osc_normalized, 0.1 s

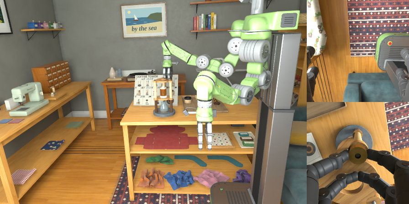R 548 -375 309, 0 1 -100, 21 98 1, 20, tips 18 -18 146, 18 18 146, -18 4 140, -18 -5 140. L 326 475 219, 1 0 -100, 0 -100 0, 126, tips 18 74 147, 18 -74 147, -18 -74 147, -18 74 147. Base. Camera 393 1387 685, 15 -94 -31, -99 -14 -5

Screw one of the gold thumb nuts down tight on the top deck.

[-0.015, -0.018, 0.000, 0.001, 0.000, -0.325, 0.92, 0.000, 0.000, 0.000, 0.000, 0.000, 0.000, 0.000, 0.000, 0.000, 0.000, 0.000, 0.000, 0.000, 0.000, 0.000, 0.000, 0.000, 0.000, -1.00, 0.000, 0.000, 0.000, 0.000, 0.000, 0.000, 0.000, 0.000, 0.000, 0.000, 0.000, 0.000, 0.000, 0.000, 0.000]
